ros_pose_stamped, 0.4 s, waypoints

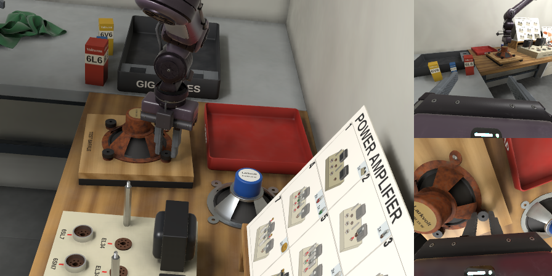R 437 -290 60, 0 0 -100, 47 -88 0, 24. L 408 350 162, 38 -91 -15, -93 -37 -8, 110. Base. Camera -425 -1094 840, 66 53 -53, 67 -73 10
right_pose: {position: {x: 0.4370, y: -0.2896, z: 0.0600}, orientation: {x: -0.970, y: -0.242, z: 0.000, w: 0.000}}
right_gripper: {position: 0.0244}
left_pose: {position: {x: 0.4076, y: 0.3498, z: 0.1624}, orientation: {x: 0.612, y: -0.449, z: 0.556, w: 0.338}}
left_gripper: {position: 0.1100}
base: {forward: 0.0000, left: 0.0000, turn_left: 0.000}

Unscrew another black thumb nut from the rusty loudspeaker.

right_pose: {position: {x: 0.4357, y: -0.2891, z: 0.0605}, orientation: {x: -0.795, y: -0.607, z: 0.000, w: 0.000}}
right_gripper: {position: 0.0160}
left_pose: {position: {x: 0.4077, y: 0.3500, z: 0.1624}, orientation: {x: 0.612, y: -0.449, z: 0.556, w: 0.338}}
